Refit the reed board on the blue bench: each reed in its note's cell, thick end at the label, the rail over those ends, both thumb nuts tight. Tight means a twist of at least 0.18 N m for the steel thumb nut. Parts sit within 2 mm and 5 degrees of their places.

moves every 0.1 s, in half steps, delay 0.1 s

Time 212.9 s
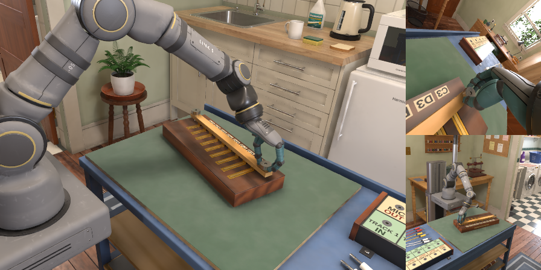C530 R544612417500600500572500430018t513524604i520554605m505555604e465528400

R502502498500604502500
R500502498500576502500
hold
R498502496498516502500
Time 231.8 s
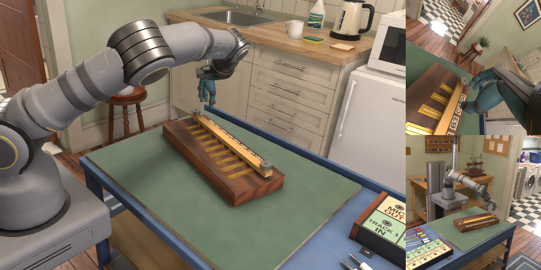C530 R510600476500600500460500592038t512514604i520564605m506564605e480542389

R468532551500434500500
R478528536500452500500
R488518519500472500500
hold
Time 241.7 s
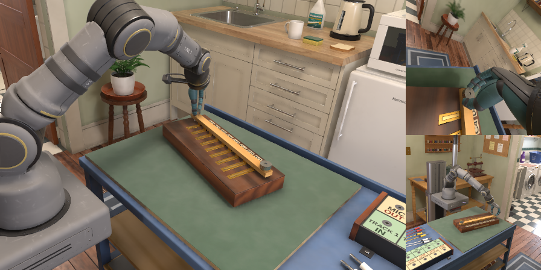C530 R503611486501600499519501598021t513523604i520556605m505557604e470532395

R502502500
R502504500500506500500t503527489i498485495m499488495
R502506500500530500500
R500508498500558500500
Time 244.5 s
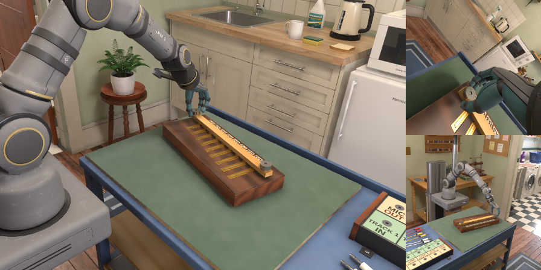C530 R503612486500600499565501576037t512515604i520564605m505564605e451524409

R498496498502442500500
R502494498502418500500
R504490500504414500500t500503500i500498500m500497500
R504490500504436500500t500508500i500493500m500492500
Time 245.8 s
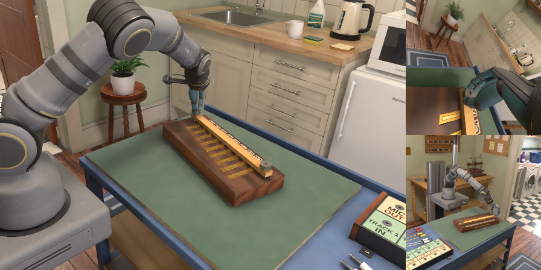C530 R503611486500600500519500598018t513524604i520555605m505555605e470532395

R500506500498528500500i498486495
R500506500498556500500
R500506500498580500500
R502504498500586500500
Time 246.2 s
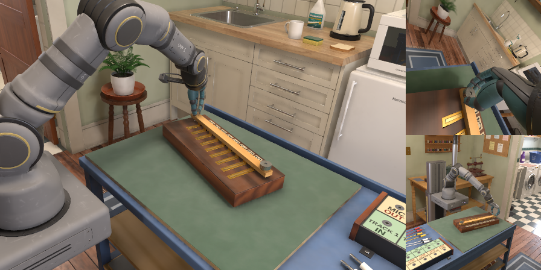C530 R503612486500600499541500591018t509525603i520554605m505555605e462527401

R502502498502564500500
R502500498502538500500
Rt512526489i498488496m499485494
hold
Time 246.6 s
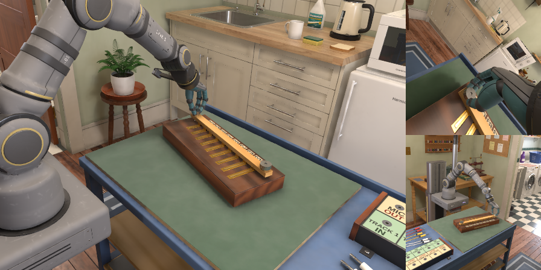C530 R503612486500600501565500576016t505526603i520553604m506555605e451524408

R504502498
Rt514525490
hold
Rt508513496i498494498m499493497
Rt499500500i500499500m500501500
Rt499499500i500501500
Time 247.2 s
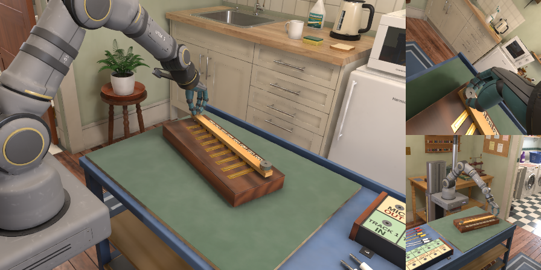C530 R503612486500600500565500576018t506524603i521554605m506555605e451524409

Rt500499500i500502500m500502500
Rt500499500i500502500m500502500
Rt500498500i500503500m500503500
Rt503491500i500509500m500508500
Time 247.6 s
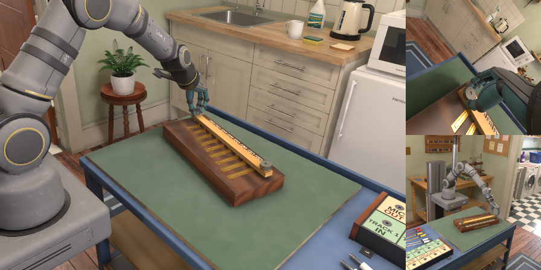C530 R503612486500600500566500576022t505522603i521556605m506558605e451524409

Rt505492501i499508500m500506500
Rt506494501i499505500
hold
Rt503499500
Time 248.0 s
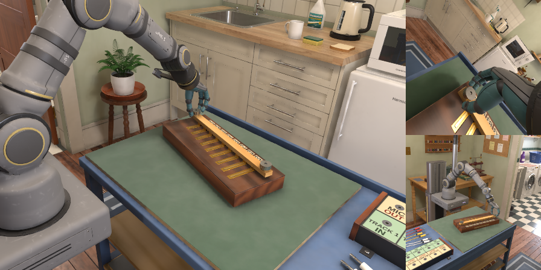C530 R503612486500600500566500575037t511515604i520564605m506564605e451524409

Rt502500500m499500500
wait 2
R500498498498470500500
R500498498498442500500
R502496496498418500500
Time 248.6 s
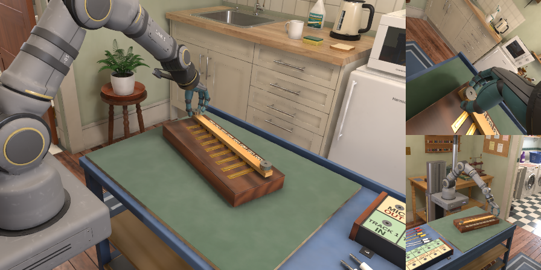C530 R503612486500600500564500577037t513515604i520564605m505564605e452524408

R504492498502414500500t500503500i500498500m500498500e615552420
R504490500504436500500t500508500i500493500m500492500
R504490500504464500500t500511500i500489500m500489500
Rt500503500i500500501m500499500
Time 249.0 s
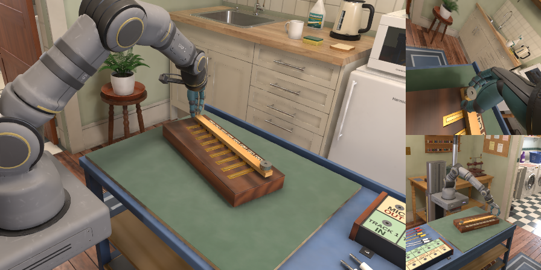C530 R503612486500600499525501597032t513517604i520561605m505561605e468530397

R500498500t501511497i499496499m500496498
Rt502521493i498491497m500491496
Rt503527489i498486496m500487495
R502502500
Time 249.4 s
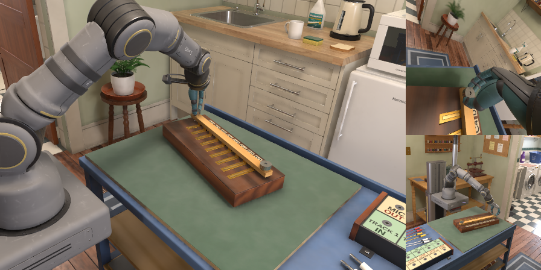C530 R503612486500600499519500598020t513525604i520557605m505556604e470532395

R502504500500504500500t503527489i498486496m499486495
R500506500500528500500
R500506500500556500500
R500506500500580500500t503527488
R502504498500586500500
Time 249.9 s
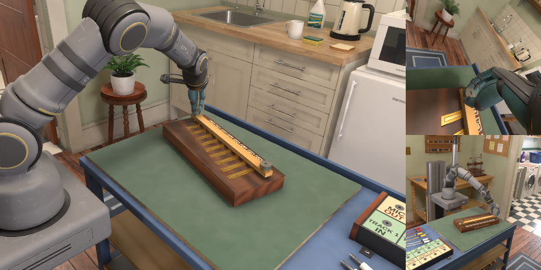C530 R503612486500600499535500594018t510525604i520555605m504555604e462527401

R504502498500566500500
R504500498t510526489
hold
hold
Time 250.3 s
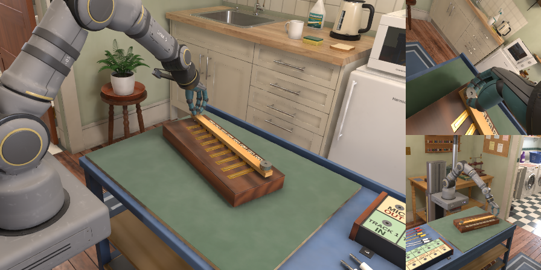C530 R503612486500600500564500577016t505526603i520554605m504555605e452524408

R504502498t514526489m500487494
R504502498500502500500
Rt507514496i499494498m500493497
Rt499500500i500499500m499500500
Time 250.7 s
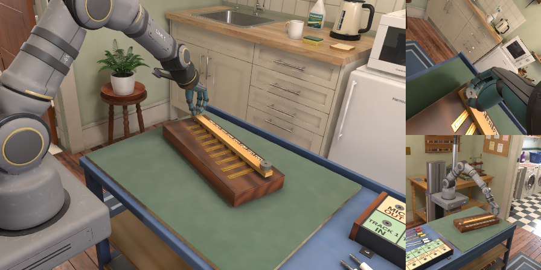C530 R503612486500600500565500576017t506526603i520554605m505555605e451524408

Rt499499500i500501500m500501500
Rt500499500i500502500m500502500
Rt501499500i500502500m500502500
Rt501498500i500503500m500503500
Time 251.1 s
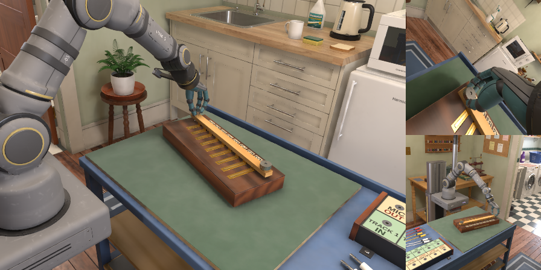C530 R503612486500600500565500576021t505524603i520556605m504557605e451524408

Rt503491500i500508500m500507500
Rt505491501m501506500
Rt505493501i500504500
Rt504497501i500501500
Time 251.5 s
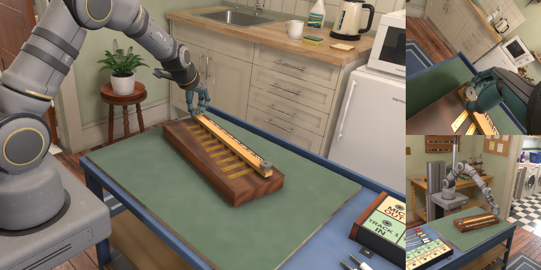C530 R503612486500600500565500576035t509516604i520563605m505563605e451524409

hold
Rt502500500
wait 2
R500482496t500499500i500502500m500502500
R497464494t500499500
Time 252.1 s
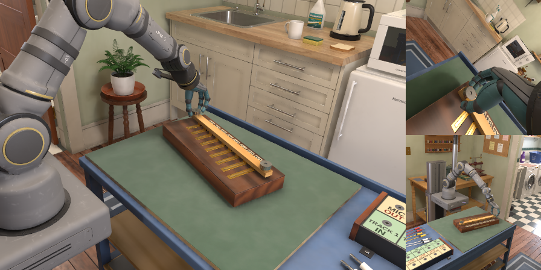C530 R503612486500600500565500576037t512514604i520564605m505564605e451524408

R490436483
R479418470
R467406452
R456406437
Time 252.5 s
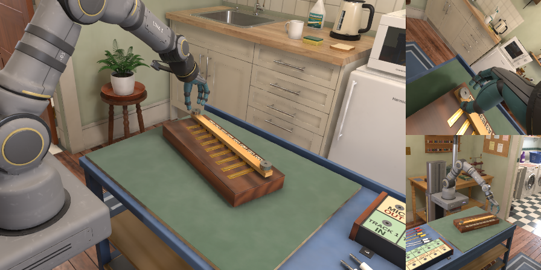C530 R501602483500600500565500576040t512514604i520565605m505566605e447518401

R451414430
R451426430
R458444441
R468462456
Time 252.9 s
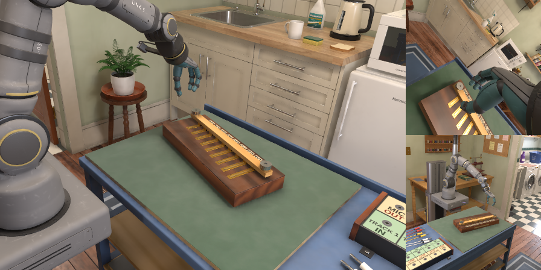C530 R493588472500600500565500576040t512514604i520565605m505566605e436511389

R481478472
hold
R498496496
hold
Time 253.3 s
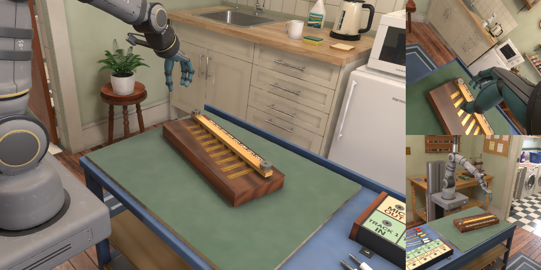C530 R490585468500600500565500576040t512514604i520565605m505566605e433510386

hold
hold
hold
R502500500
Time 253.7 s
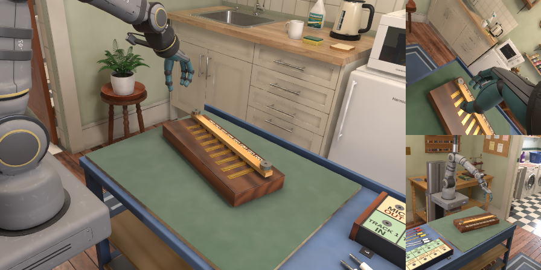C530 R490585468500600500565500576040t512514604i520565605m505566605e433510386

hold
hold
hold
hold
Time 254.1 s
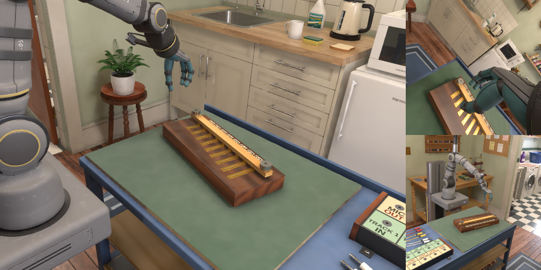C530 R490585468500600500565500576040t512514604i520565605m505566605e433510386

done
